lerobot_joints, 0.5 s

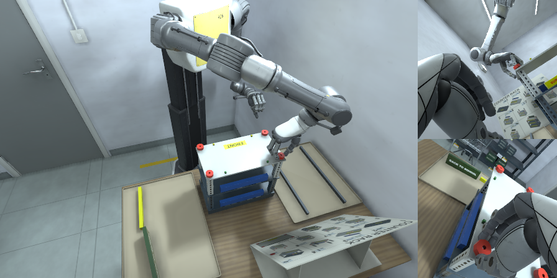R joints 93 33 -110 58 -73 100 -16, 645 -192 274, 0 0 -100, -61 -79 0, 17, tips 16 34 133, 26 68 135, 7 66 135, -11 47 60. L joints -26 30 -44 123 28 21 -25, 370 82 163, 75 -52 -42, -34 24 -91, 19, tips 12 -8 134, 22 -42 120, 5 -43 116, -11 -41 115. Torso joints 933. Base. Camera 825 -733 871, -50 50 -71, 72 70 -2
{"right_j1.pos": 93.5, "right_j2.pos": 32.9, "right_j3.pos": -109.8, "right_j4.pos": 58.2, "right_j5.pos": -73.1, "right_j6.pos": 100.5, "right_j7.pos": -15.7, "right_grip.pos": 17, "right_thumb_x.pos": 15.9, "right_thumb_y.pos": 33.9, "right_thumb_z.pos": 133.3, "right_index_x.pos": 25.7, "right_index_y.pos": 68.2, "right_index_z.pos": 135.2, "right_middle_x.pos": 7.2, "right_middle_y.pos": 66.2, "right_middle_z.pos": 134.9, "right_ring_x.pos": -10.7, "right_ring_y.pos": 46.9, "right_ring_z.pos": 60.2, "left_j1.pos": -26.3, "left_j2.pos": 30.4, "left_j3.pos": -44.2, "left_j4.pos": 122.9, "left_j5.pos": 27.8, "left_j6.pos": 21.3, "left_j7.pos": -25.5, "left_grip.pos": 18, "left_thumb_x.pos": 11.6, "left_thumb_y.pos": -7.9, "left_thumb_z.pos": 133.6, "left_index_x.pos": 21.7, "left_index_y.pos": -41.9, "left_index_z.pos": 119.7, "left_middle_x.pos": 5.4, "left_middle_y.pos": -43.4, "left_middle_z.pos": 116.2, "left_ring_x.pos": -11.0, "left_ring_y.pos": -41.1, "left_ring_z.pos": 115.2, "t1.pos": 932.6, "forward.pos": 0.0, "left.pos": 0.0, "turn_left.pos": 0.0}

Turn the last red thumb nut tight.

{"right_j1.pos": 83.9, "right_j2.pos": 36.5, "right_j3.pos": -101.4, "right_j4.pos": 44.7, "right_j5.pos": -49.6, "right_j6.pos": 101.5, "right_j7.pos": 29.2, "right_grip.pos": 2, "right_thumb_x.pos": 15.9, "right_thumb_y.pos": 48.8, "right_thumb_z.pos": 128.4, "right_index_x.pos": 24.7, "right_index_y.pos": 60.2, "right_index_z.pos": 132.2, "right_middle_x.pos": 6.0, "right_middle_y.pos": 58.3, "right_middle_z.pos": 131.9, "right_ring_x.pos": -10.7, "right_ring_y.pos": 47.0, "right_ring_z.pos": 60.2, "left_j1.pos": -26.3, "left_j2.pos": 30.5, "left_j3.pos": -44.2, "left_j4.pos": 122.9, "left_j5.pos": 27.8, "left_j6.pos": 21.4, "left_j7.pos": -25.4, "left_grip.pos": 18, "left_thumb_x.pos": 11.3, "left_thumb_y.pos": -7.8, "left_thumb_z.pos": 133.5, "left_index_x.pos": 21.5, "left_index_y.pos": -41.6, "left_index_z.pos": 119.9, "left_middle_x.pos": 5.4, "left_middle_y.pos": -43.3, "left_middle_z.pos": 116.1, "left_ring_x.pos": -11.0, "left_ring_y.pos": -41.0, "left_ring_z.pos": 115.2, "t1.pos": 932.7, "forward.pos": -0.1, "left.pos": -0.1, "turn_left.pos": 0.0}
